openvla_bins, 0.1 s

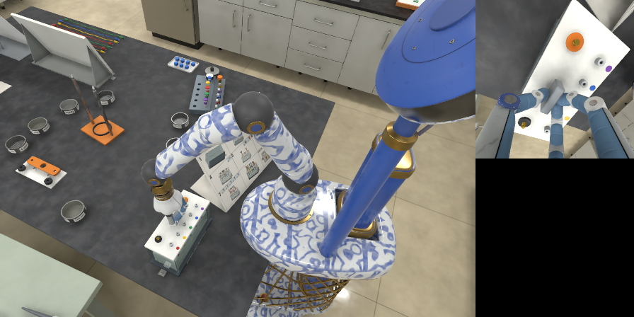R -207 196 1056, 7 63 77, 91 28 -30, 8, tips 0 -17 146, 5 8 143, -6 8 142. Base. Camera 1924, 4 -63 -78

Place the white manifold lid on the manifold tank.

128 128 127 128 128 128 0 128 120 132 134 134 133 123 133 132 128 128 128
